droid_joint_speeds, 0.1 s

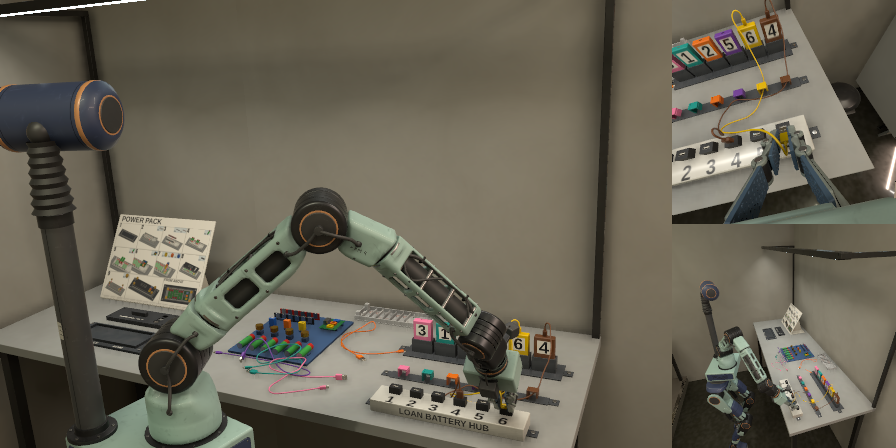R joints 57 44 7 93 51 39 -105, 530 -386 923, 60 14 -79, 22 -98 -1, 14. Torso joints 359. Base. Camera -607 -933 1644, 74 63 -26, 64 -77 -6

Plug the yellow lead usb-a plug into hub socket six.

[-1.01, 0.02, -0.93, -0.66, -1.16, 0.62, 1.60, 1.00, -0.001, 0.000, 0.000, 0.00]
